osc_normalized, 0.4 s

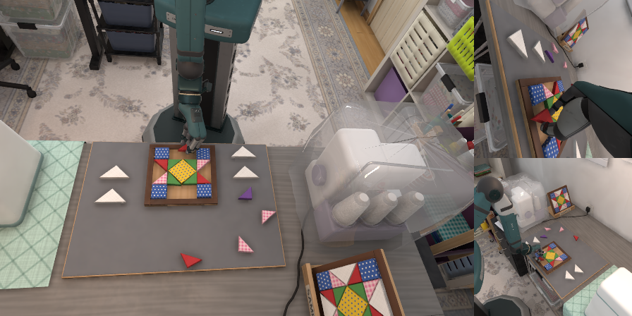R 461 114 55, 25 -28 -93, 73 69 -1, 9, tips 15 29 124, 16 61 125, 6 44 69. Base. Camera 937 280 782, -56 -1 -83, -23 96 14

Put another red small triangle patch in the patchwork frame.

[0.002, 0.002, -0.012, 0.058, 0.047, -0.094, 1.00, 0.000, 0.000, 0.000, 0.000, 0.000, 0.000, 0.000, 0.000, 0.000, 0.000, 0.000, 0.000]
